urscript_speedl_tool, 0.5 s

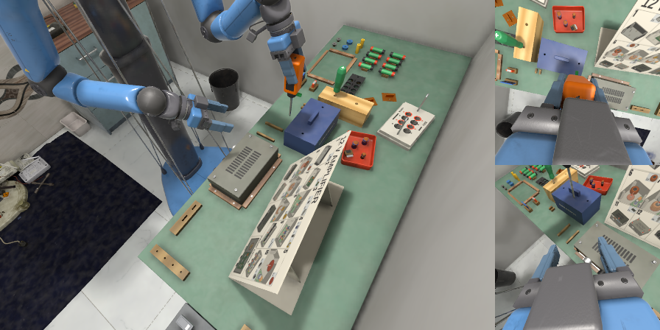R -124 590 567, 80 57 20, 24 0 -97, 76. L 93 479 613, 32 93 -21, -52 -1 -85, 46. Base. Camera 780, -8 83 55, 100 9 0

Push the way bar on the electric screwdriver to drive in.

speedl(in_tool([0.000, 0.000, 0.000, 0.00, 0.00, 0.00]), a=5) # right
rq_move(48) # right
speedl(in_tool([-0.109, 0.102, -0.010, -0.26, 0.00, 0.67]), a=5) # left
rq_move(156) # left
set_base([0.000, 0.000, 0.000])
